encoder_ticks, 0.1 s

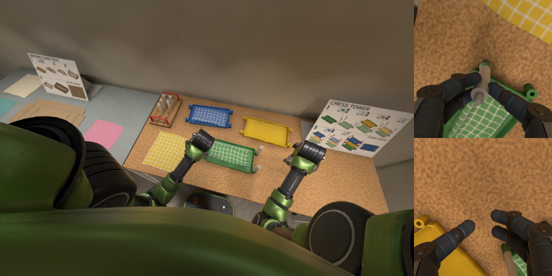R joints 20 -7 124 -9 -78 -167, 437 -371 123, 1 0 -100, -82 57 0, 20, tips 0 -19 145, 12 18 146, -12 18 146. L joints -28 -11 128 -26 -91 -138, 383 104 117, -7 -2 -100, 94 34 -8, 8, tips 0 13 144, 12 -11 146, -12 -12 146. Torso joints 709. Base. Camera 94 14 846, 45 10 -89, 22 -97 0
2280,1973,3455,1942,1163,153,20,0,-19,145,12,18,146,-12,18,146,1727,1918,3504,1756,1013,473,8,0,13,144,12,-11,146,-12,-12,146,709,0,0,2048

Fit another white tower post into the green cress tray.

2280,1973,3454,1942,1163,153,20,0,-19,145,12,18,146,-12,18,146,1738,1918,3499,1775,1017,472,0,0,-15,128,12,13,134,-12,15,131,709,0,0,2048
